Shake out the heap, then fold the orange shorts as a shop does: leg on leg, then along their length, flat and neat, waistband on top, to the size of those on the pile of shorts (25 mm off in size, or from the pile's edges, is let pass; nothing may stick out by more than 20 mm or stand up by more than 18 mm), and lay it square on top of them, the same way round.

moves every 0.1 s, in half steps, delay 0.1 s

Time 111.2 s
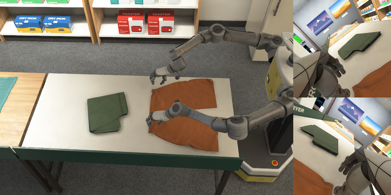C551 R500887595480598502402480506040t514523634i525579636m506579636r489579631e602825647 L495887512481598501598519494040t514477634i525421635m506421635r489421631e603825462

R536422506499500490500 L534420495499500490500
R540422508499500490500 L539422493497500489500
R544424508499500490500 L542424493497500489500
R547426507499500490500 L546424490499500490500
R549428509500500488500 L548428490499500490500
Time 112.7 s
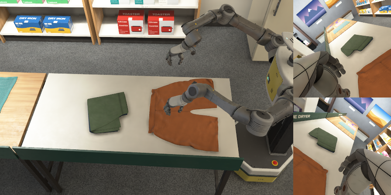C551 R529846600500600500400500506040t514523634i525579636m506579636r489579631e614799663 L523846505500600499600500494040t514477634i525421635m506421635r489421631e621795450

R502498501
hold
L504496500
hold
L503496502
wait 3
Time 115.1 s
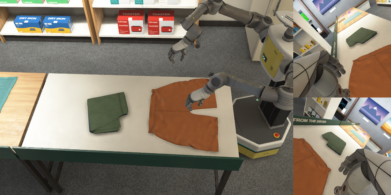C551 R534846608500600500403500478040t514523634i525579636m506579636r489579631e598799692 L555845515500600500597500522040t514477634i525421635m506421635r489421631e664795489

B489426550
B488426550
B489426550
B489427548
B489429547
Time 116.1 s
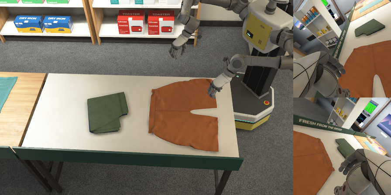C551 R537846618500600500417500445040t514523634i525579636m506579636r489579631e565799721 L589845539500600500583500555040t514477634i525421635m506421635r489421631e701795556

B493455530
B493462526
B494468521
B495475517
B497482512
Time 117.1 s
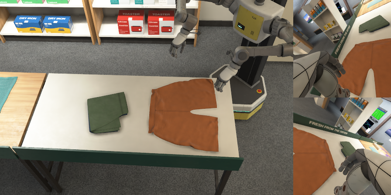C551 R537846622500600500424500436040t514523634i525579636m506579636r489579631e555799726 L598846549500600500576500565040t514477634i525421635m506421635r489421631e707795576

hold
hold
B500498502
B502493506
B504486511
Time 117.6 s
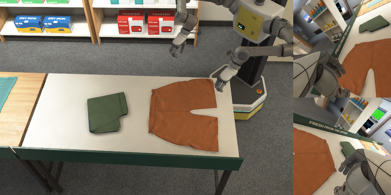C551 R537846622500600500424500435040t514523634i525579636m506579636r489579631e554799726 L598846549500600500576500565040t514477634i525421635m506421635r489421631e707795576

B506478517
B508470523
B510463529
B512458534
B514452539
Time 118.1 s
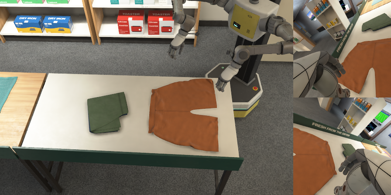C551 R533846618500600500428500430040t514523634i525579636m506579636r489579631e544799724 L599846550500600500572500570040t514477634i525421635m506421635r489421631e706795585

B516446543
B517441547
B519438549
B520434552
B521432555
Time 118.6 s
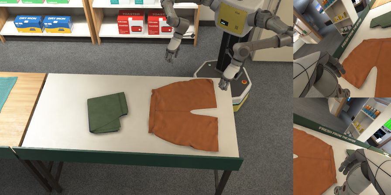C551 R527846609500600500440500420040t514523634i525579636m506579636r489579631e521799715 L603846552500600500560500580040t514477634i525421635m506421635r489421631e703795604

B521430557
B522429558
B522428558
B522428557
B522430556
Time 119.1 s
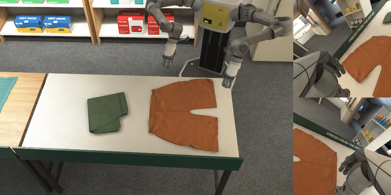C551 R520846595500600500460500408040t514523634i525579636m506579636r489579631e488799695 L607845557500600500540500592040t514477634i525421635m506421635r489421631e692795632

B521433555
B520435553
B519438550
B517442546
B515447542
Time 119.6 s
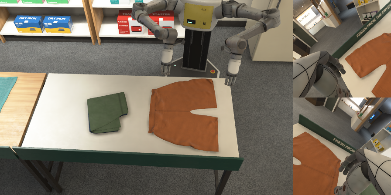C551 R517846582500600500478500402040t514523634i525579636m506579636r489579631e467799674 L610845561500600500522500598040t514477634i525421635m506421635r489421631e679795650

B514452538
B512459533
B510465528
B508471523
B506478518
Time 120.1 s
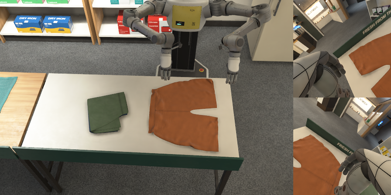C551 R516846574500600500489500401040t514523634i525579636m506579636r489579631e457799662 L610846564500600500510500599040t514477634i525421635m506421635r489421631e671795659

B503486511
B501494505
hold
hold
hold
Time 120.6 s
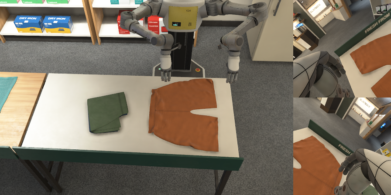C551 R516846572500600500493500400040t514523634i525579636m506579636r489579631e454799658 L611845565500600500507500600040t514477634i525421635m506421635r489421631e668795663

hold
hold
hold
hold
hold
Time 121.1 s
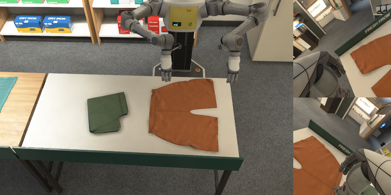C551 R517846572500600500493500400040t514523634i525579636m506579636r489579631e454799657 L611846565500600500507500600040t514477634i525421635m506421635r489421631e668795662

R495510509t501504500i500496500m500497500r500497500 L496508514t501497500i500502500m500503500r500503500
R489520514t501506499i500497499m500498499r500496500 L492520525t500498500i501500500m500501500r500504500
R484530518t501517496i500491498m500495498 L488530535t501487497i500506499m500503499
R483532520t500501500i500499500m500499500 L488534539500502500500t500499500i500501500m500501500r500501500
R480538521t500508498i500495499m500497500 L487538544t500499500
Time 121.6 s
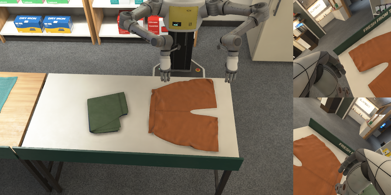C551 R515850574500600499493500400025t516533633i525573634m506575634r489576631e451800658 L610850570500600500507500600030t515470633i525424635m506424635r489425631e670796664

R479540523t499493502i500503501m500500501 L486540546t500489497i499506499m500504499
R478544524t499495501 L484544549t500501500i500500501m500501500
R477546526 L485546552t500497500i500502500m500501500
R477548526 L483548555500502500500t498508502i501498501m500499501
R476550528 L485550556e511514505
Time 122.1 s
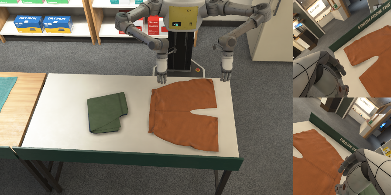C551 R509862580500600499493499400031t515527634i525575635m506574635r489575631e444804661 L606862582501600500508500600027t515469633i525426635m506426635r489424631e675800667

R476550528 L485550556502502501500i500499500
R475552529 L485550556502502501500
R476550528 L483552555
R476550528 L483550555
R477548526 L484550553
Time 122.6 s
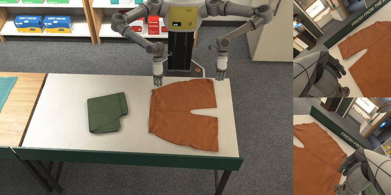C551 R503876586500600499493499400032t515527634i525575635m506574635r489575631e437810665 L602876596500600500509500600032t515473634i525425635m506425635r489424631e679805669

R477548526 L485548552500502500500
R480544525 L486546550
R481542524 L487542548e500520493
R482538522 L487540544
R483536520 L487536541502502501500
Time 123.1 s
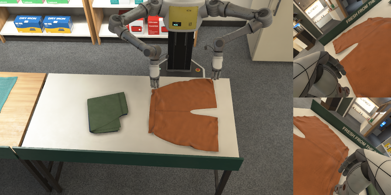C551 R497889593500600500493500400032t515527634i525575635m506574635r489575631e430816669 L598889610500600499510501600032t515473634i525425635m506425635r489424631e680812667

R485530517 L490532536
R488526516 L491526530
L496514518
R497504505
L501498503
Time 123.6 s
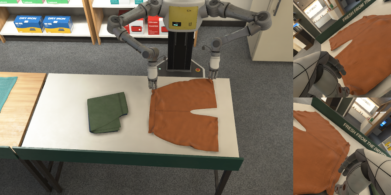C551 R495895596500600500493500400032t515527634i525575635m506574635r489575631e428818670 L596895616500600500511500599032t515473634i525425635m506425635r489424631e681816666

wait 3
R500498500 L500500500
hold
R502498501
hold
hold
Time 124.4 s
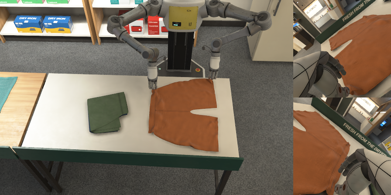C551 R495895595500600500493500400032t515527634i525575635m506574635r489575631e428818670 L596895615500600500511500599032t515473634i525425635m506425635r489424631e680816666

hold
R511508505500502500500 L486508503
R524522507e520506479 L471520506498498499500
R531534510 L462532505498496499500
R530540509 L465540504500496500500
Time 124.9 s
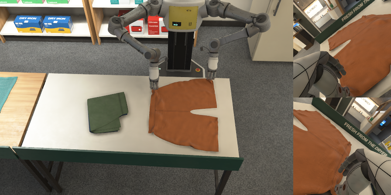C551 R498898596500600500492500400032t515527634i525575635m506574635r489575631e430819668 L592897616500600500510500600032t515473634i525425635m506425635r489424631e678818663

R521546508502500501500 L474546505500496500500
R513548506 L484546507e477534477
R508544502 L492544505
R503536502 L496538502
R501520503 L499524502
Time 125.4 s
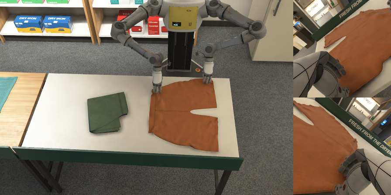C551 R502910597500600501492501400032t515527634i525575635m506574635r489575631e434826663 L587910616500600500508500600032t515473634i525425635m506425635r489424631e672828656

R501506503
hold
hold
hold
R499500502 L499502502
R499502502 L501504503
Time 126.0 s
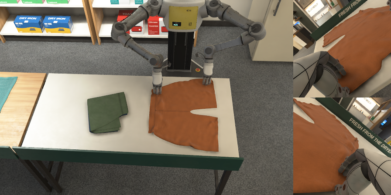C551 R502911597500600501492501400032t515527634i525575635m506574635r489575631e434826663 L587912616500600500508500600032t515473634i525425635m506425635r489424631e672830656

L501506503
L501506503
R501502503
hold
hold
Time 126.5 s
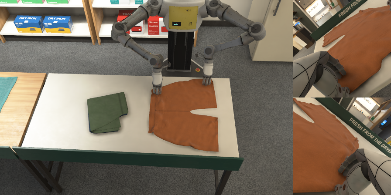C551 R502912597500600500492500400032t515527634i525575635m506574635r489575631e434827663 L587912616500600499508501600031t515473634i525425635m506425635r489424631e672830656

hold
R499502502
hold
Ri501499500 Li500500501
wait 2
Rt501504500i500497500m500497500r500497500 Lt501496500i500503500m500503500r500504500
Rt501505500i499495500m500496500r500495500 L501504503t501495500i500506500m500505500r500505500
R499504502t501505500m500496500 Lr500505500
Rt501504500i500495500m500496500r500495500 Lt501496500i500506500m500505500r500505500
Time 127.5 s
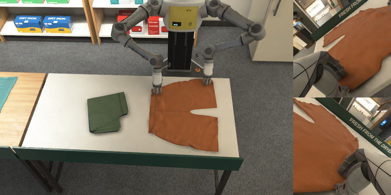C551 R502912597500600500492500400024t515531634i525571635m506571635r489571631e434827663 L587912616500600499508501600024t515469634i525430636m506429635r489429631e672830656

R501502503t501504500i500495500m500496500r500495500 Lt501496500i500507500m500505500r500505500
Rt501504500i500495500m500496500r500495500 Lt501496500i500507499m500505500r500505500
Rt501504500i500495500m500496500r500495500 Lt501496500i500507499m500505500r500505500
Rt501504500i500494500m500496500r500495500 Lt501495500i500507500m500505500r500505500
Rt501504500i500494500m500496501r500495500 Lt501495500i500505500m500505500r500505500
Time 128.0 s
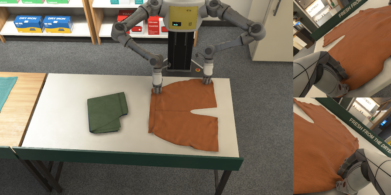C551 R502912597500600500492500400013t516536634i525564636m506565635r489564631e434827663 L587912616500600499508501600012t516465635i525438636m506436635r489436632e672830656

Rt501504500i500494500m500496501r500495500 Lt501494500i500506500m500505500r500506500
Rt501505500i500493499m500495500r500495500 Lt501494500i500507499m500506500r500506500
Rt501505500i500493500m500494500r500495500 Lt501494500i500507499m500506500r500506500
Rt501505500i500493499m500494500r500494500 Lt501494500i500507499m500506500r500506500
Rt501506500i499492499m500494500r500494500 Lt501497499m500506499r500506500
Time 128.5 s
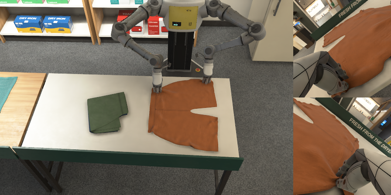C551 R502912597500600500492500400003t517540635i526558637m506559636r489558632e434827663 L587912616500600499508501600002t517461635i526444636m507442636r489444632e672830656

Rm500494499r500494500 Lt501489497i498506498m500504498
Rt501511496i498493497m500497498 L501504503t504470488i495515493m499510495
Rt504529488i495483493m499492496 Lt506454477i493523489m499513493r500501499
Rt506544477i492475488m499487493 Lt507450472i492525486m499514492
Rt507548472i491473485m499485492 Lt507451472i491523488
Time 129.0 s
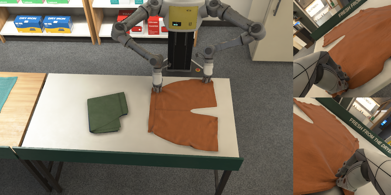C551 R503912597500600500492500400000t517541635i527554636m506555635r489551632e435827663 L587912616500600500508500600000t517460635i527448635m508446635r489449632e672830656

Rt507547472i490475486 Lt507452472i491526486
Rt507547473 Lt507453472
Rt507546473 Lt507453472m503511494
Rt507545473 Lt507453472
Rt507545473i490473485 Lt507453472
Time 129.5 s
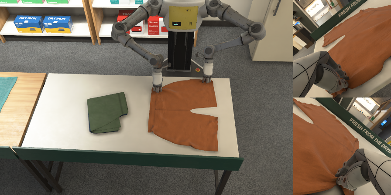C551 R503912597500600500492500400000t517543635i527554636m506554635r489551632e435827663 L587912616500600500508500600000t517458635i526446636m503448634r489449631e672830656

R497504501t507545473 Lt507453472
Rt507545473 L500506500t507453472
Rt507545473 L500504500t507453472
Rt507545473 Lt507453472
Rt507545473 Lt507453472
Rt507545473 Lt507453472
Rt507545473 Lt507453472
Rt507545473 Lt507453472
Rt507545473 Lt507453472
R497500501t507545473 L499500502t507453472
R497496501t507545473 L500492500t507453472
R497490501t507545473 L499482497t507453472
R498484499t507545473 L499472497t507453472
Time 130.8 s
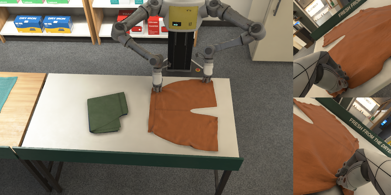C551 R502911597500600501492501400000t517543635i527554636m506554635r489551632e434827663 L587912616500600500508500600000t517458635i526446636m504448634r489449631e672830656

R498480499498500499500t507545473 L498468496t507453472
R498480499t507545473 L500466493t507453472
R498478496t507545473 L499466490t507453472
R499478495t507545473 L499464490t507453472
R499478495t507545473 L498460487500498500500t507453472e497468501
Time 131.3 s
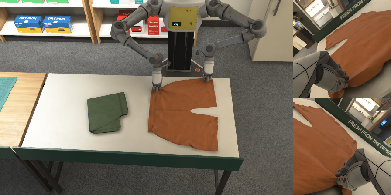C551 R502907596500600500492500400000t517544635i527554636m506554635r489551632e434824664 L587904614500600500508500600000t517458635i526446636m504448634r489449631e672825656

R499476495t507545473 L499458483t507453472e493466500
R500474493t507545473 L496456479t507453472
R500474493t507545473 L497454475t507453472
R499476490t507545473 L498454473t507453472
R499476490t507545473 L497452470t507453472
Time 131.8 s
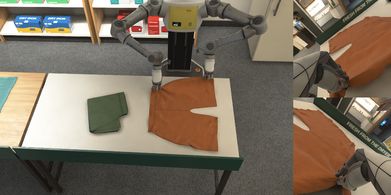C551 R502901594500600500492500400000t517544635i527554636m506554635r489551632e434821664 L586894609500600500507500600000t517458635i526446636m504448634r489449631e671817657

R499476490t507545473 L497452466t507453472
R497476489t507545473 L498452464t507453472
R498476487t507545473 L497454463t507453472e486472496
R500478488t507545473 L496456465t507453472e484472495
R498478487t507545473 L496458465t507453472
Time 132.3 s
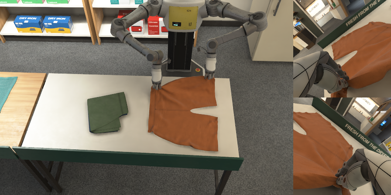C551 R502895590500600500492500400000t517544635i527554636m506554635r489551632e435819664 L586882599500600500507500600000t517458635i526446636m504448634r489449631e669809657

R498480487t507545473 L497460463t507453472
R498480487t507545473 L497462463t507453472
R498480487t507545473 L497462463t507453472
R498480487t507545473 L496464465t507453472
R498482487t507545473 L497468466t507453472
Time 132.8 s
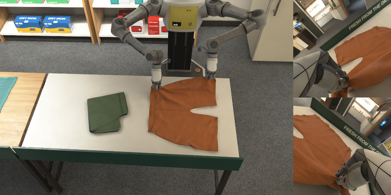C551 R501891586500600500492500400000t517544635i527554636m506554635r489551632e436817663 L585872589500600500507500600000t517458635i526445636m504448634r489449631e665804656

R498484487t507545473 L497470466t507453472
R498486487t507545473 L497472466t507453472
R500488488t507545473 L496474467t507453472e478490489
R499488490t507545473 L497476470t507453472
R498488492t507545473 L497478475t507453472
